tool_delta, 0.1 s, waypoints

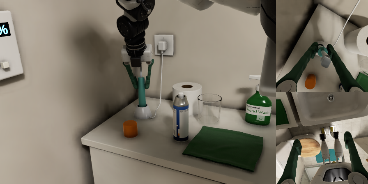R 508 17 373, 0 100 0, 87 0 -48, 124. L -3 282 899, 7 91 42, 99 0 -15, 24. Camera 408, -2 33 94, 100 6 0

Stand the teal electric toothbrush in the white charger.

R500500500 L500500500500499500524
